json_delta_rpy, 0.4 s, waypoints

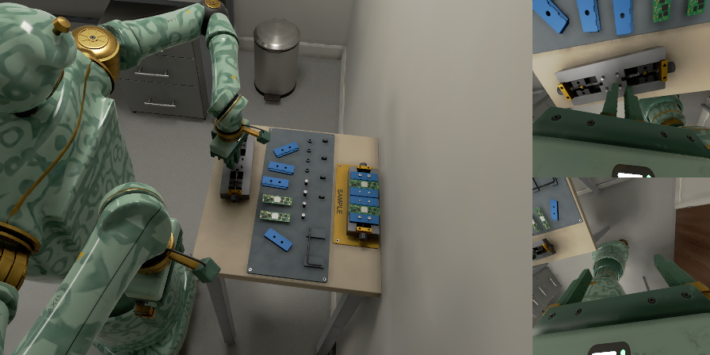R 348 -212 1155, 0 0 -100, 0 -100 0, 110. L 363 207 906, 0 0 -100, -37 -93 0, 12. Base. Camera 525 -419 1804, -6 55 -83, 99 13 1

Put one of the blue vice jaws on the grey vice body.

{"right": {"position": {"x": 0.2, "y": -0.3, "z": -0.2}}, "left": {"position": {"x": 30.9, "y": -39.6, "z": 12.3}, "rotation": {"roll": -0.4, "pitch": -0.2, "yaw": -16.1}, "grip": 0.69}, "base": {"forward": -0.1, "left": 0.0, "turn_left": 0.0}}
